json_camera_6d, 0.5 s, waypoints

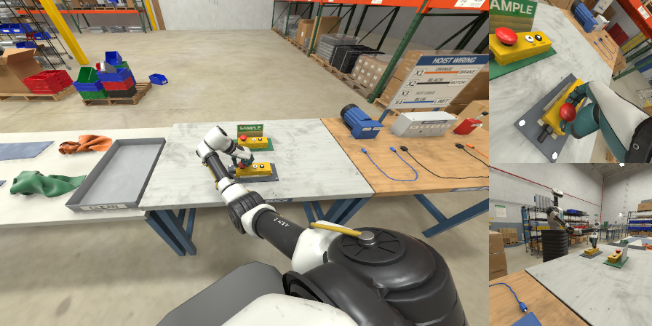R -11 7 800, 0 70 71, 95 -23 22, 36, tips 16 21 124, 24 72 125, 6 71 125, -10 42 56, -22 42 51. Base. Head -30 45. Camera 648, 0 -70 -71
{"arm": {"position": [-0.011, 0.007, 0.800], "rotation": [-0.321, -0.671, 0.668, 0.947, -0.231, 0.223], "gripper": 0.036, "thumb": [0.016, 0.021, 0.124], "index": [0.024, 0.072, 0.125], "middle": [0.006, 0.071, 0.125], "ring": [-0.010, 0.042, 0.056], "little": [-0.022, 0.042, 0.051]}, "base": [0.000, 0.000, 0.000], "head": [-0.524, 0.786]}

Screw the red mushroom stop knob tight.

{"arm": {"position": [-0.011, 0.006, 0.801], "rotation": [-0.907, -0.301, 0.294, 0.421, -0.647, 0.636], "gripper": 0.047, "thumb": [0.016, 0.016, 0.124], "index": [0.024, 0.077, 0.125], "middle": [0.006, 0.078, 0.126], "ring": [-0.010, 0.041, 0.064], "little": [-0.022, 0.039, 0.057]}, "base": [0.000, 0.000, 0.000], "head": [-0.521, 0.786]}
